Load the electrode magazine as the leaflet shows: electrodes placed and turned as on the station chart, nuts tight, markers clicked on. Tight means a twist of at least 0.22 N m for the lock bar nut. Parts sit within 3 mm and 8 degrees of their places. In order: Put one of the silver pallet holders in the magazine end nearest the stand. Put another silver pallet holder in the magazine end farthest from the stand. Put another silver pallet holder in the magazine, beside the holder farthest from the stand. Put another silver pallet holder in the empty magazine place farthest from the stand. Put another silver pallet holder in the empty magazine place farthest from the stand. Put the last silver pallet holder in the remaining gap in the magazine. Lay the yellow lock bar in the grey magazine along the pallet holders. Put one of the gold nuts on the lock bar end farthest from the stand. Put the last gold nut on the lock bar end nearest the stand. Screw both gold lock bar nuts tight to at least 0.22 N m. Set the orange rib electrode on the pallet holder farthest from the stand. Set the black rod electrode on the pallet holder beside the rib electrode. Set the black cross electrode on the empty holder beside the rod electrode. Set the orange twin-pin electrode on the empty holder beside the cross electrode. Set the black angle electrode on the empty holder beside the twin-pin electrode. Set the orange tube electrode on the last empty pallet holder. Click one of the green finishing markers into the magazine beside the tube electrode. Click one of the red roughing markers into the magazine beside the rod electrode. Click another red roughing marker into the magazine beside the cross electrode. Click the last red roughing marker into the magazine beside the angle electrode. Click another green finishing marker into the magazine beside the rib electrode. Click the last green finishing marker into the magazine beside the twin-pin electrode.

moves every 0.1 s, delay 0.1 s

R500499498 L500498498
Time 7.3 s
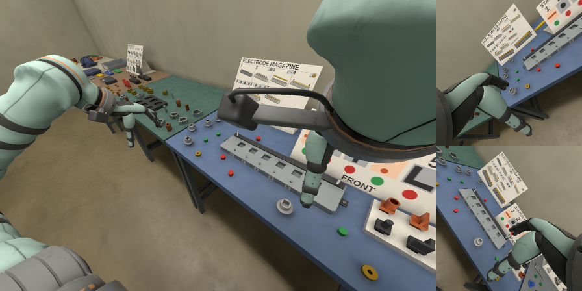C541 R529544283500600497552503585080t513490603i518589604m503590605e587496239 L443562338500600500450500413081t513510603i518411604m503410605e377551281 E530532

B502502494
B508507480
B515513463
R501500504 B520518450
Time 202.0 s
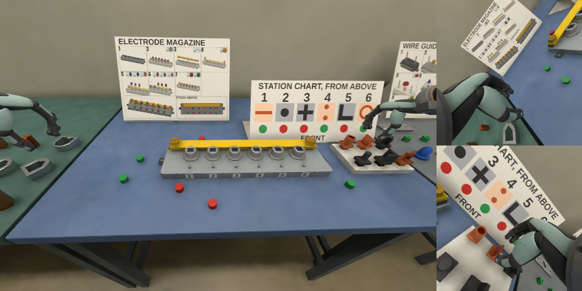C541 R617564343500600500496500600037t512514604i518564606m503565605e626530247 L411551312500600500484500401036t513485605i517437606m504437605e373524226 E497518

R499498499
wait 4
R499499500
hold
hold
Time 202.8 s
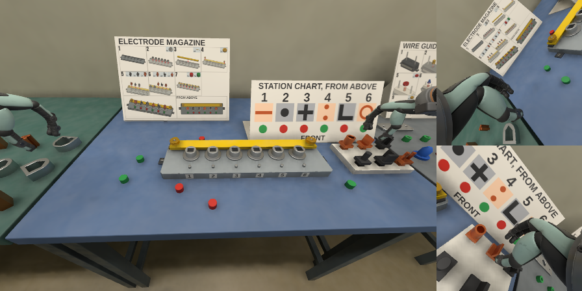C541 R617564343500600500496500600037t512514604i518564606m503565605e626530247 L411551312500600500484500401036t513485605i517437606m504437605e373524226 E497518

hold
R500507499
R500517499500501500500
R500520499
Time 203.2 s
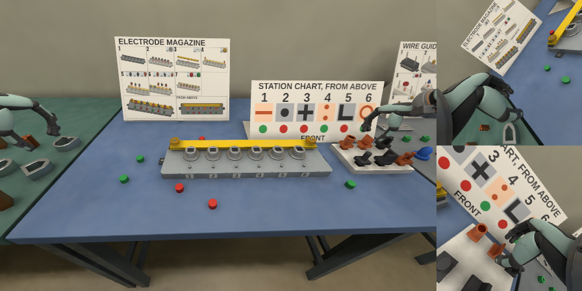C541 R617569343500600499497501600037t512514604i518564606m503565605e627531247 L411551312500600500484500401036t513485605i517437606m504437605e373524226 E497518

R500518499t500504500i500496499m500498500
R500513499t500506500i500493499m500496500
R499507499i500494500m500496500
R499502499t500505500i500496500m500496500
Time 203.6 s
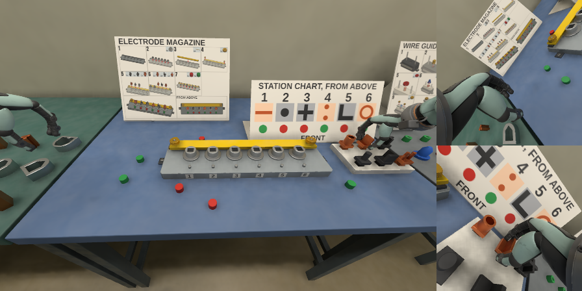C541 R617575343500600500497500600028t512519604i518559605m503561605e627532246 L411551312500600500484500401036t513485605i517437606m504437605e373524226 E497518

Rt500504500i500501500m500496500
Rt500499500m500496500
Rm500498500
Rt501507498i500495499
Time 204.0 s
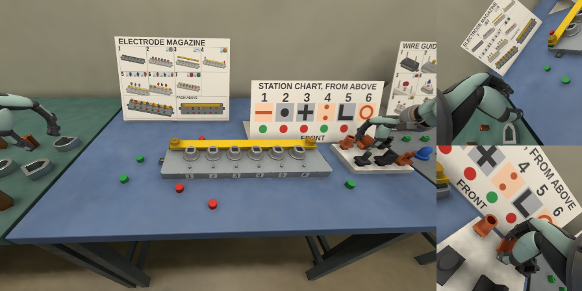C541 R617575343500600500497500600027t512519605i518559605m503558605e627532246 L411551312500600500484500401036t513485605i517437606m504437605e373524226 E497518

Rt501514497i500490498m500497499
Rt502519495i500488497m500495498
Rt501517495
R500496498i499489497m500494498
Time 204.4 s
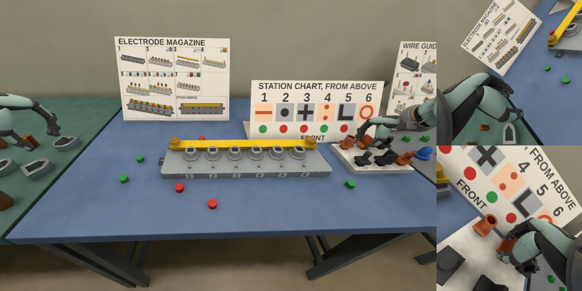C541 R617575343500600500497500600023t513522604i518557605m503558605e627532246 L411551312500600500484500401036t513485605i517437606m504437605e373524226 E497518

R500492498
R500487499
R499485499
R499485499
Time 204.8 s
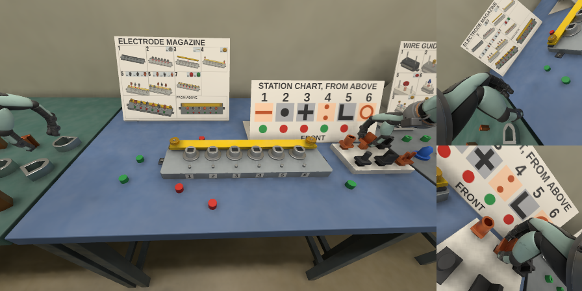C541 R617571343500600500497500600023t512522604i517557605m503558605e627532246 L411551312500600500484500401036t513485605i517437606m504437605e373524225 E497518

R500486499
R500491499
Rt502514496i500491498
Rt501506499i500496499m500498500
